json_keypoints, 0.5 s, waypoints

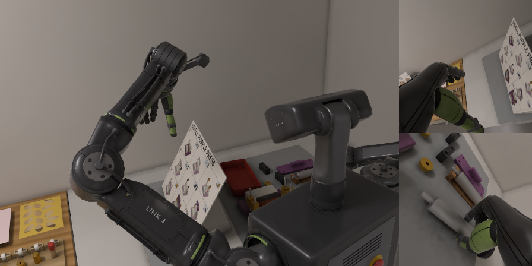R 396 -509 35, -3 -29 -96, 97 -24 4, 10, tips 16 30 124, 16 65 125, 6 45 62, -10 43 56, -22 42 51. L 456 118 469, 0 0 -100, -100 0 0, 96, tips 15 12 123, 21 -106 124, 4 -106 125, -13 -107 122, -28 -104 102. Base. Camera -400 550 912, 75 -48 -45, -57 -82 -8
{"right": {"points": [399.1, -474.3, 150.3, 381.2, -505.2, 34.7, 410.1, -512.4, 36.0], "thumb": [16.2, 29.8, 123.9], "index": [16.4, 64.7, 125.1], "middle": [6.5, 44.7, 62.5], "ring": [-10.5, 42.5, 55.7], "little": [-22.1, 42.0, 51.0]}, "left": {"points": [456.3, 117.4, 589.1, 397.9, 117.5, 469.3, 513.9, 117.5, 469.0], "thumb": [15.0, 12.0, 123.1], "index": [21.1, -105.6, 124.2], "middle": [4.0, -106.2, 125.3], "ring": [-12.5, -106.9, 121.5], "little": [-28.1, -104.4, 102.2]}, "base": [0.0, 0.0, 0.000]}

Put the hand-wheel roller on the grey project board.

{"right": {"points": [398.3, -474.8, 149.0, 377.5, -503.7, 33.0, 413.1, -512.5, 34.6], "thumb": [16.0, 24.8, 124.2], "index": [16.7, 69.4, 125.5], "middle": [6.5, 44.8, 62.5], "ring": [-9.7, 42.1, 56.2], "little": [-21.4, 41.2, 51.5]}, "left": {"points": [455.4, 116.7, 589.5, 397.2, 116.7, 469.6, 513.2, 116.7, 469.4]}, "base": [-0.1, 0.1, 0.000]}
